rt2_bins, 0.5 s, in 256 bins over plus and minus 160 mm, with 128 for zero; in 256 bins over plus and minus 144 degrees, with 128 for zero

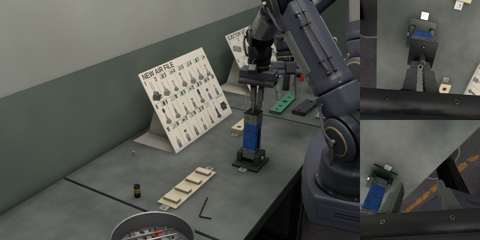R 289 -303 181, -17 30 -94, -86 -50 0, 55. L 359 -139 199, 0 0 -100, 100 -8 0, 8. Base. Camera 77 1126 721, 36 -84 -41, -92 -39 -2

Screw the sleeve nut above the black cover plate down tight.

0 128 128 128 128 128 128 127 124 131 128 128 128 81 201 128 128 128
